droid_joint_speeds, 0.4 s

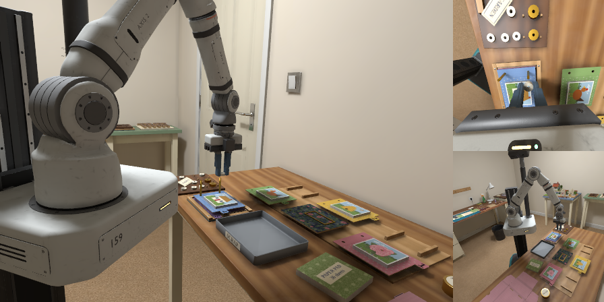R joints -74 33 118 1 28 116, 183 445 96, 0 0 -100, 67 74 0, 19. Torso joints 542. Base. Camera 477 -403 363, -31 93 -22, 94 32 4

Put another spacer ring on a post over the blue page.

[-0.03, 0.04, -0.02, 0.00, -0.01, 0.03, 0.90, 0.000, 0.000, 0.000, 0.000]
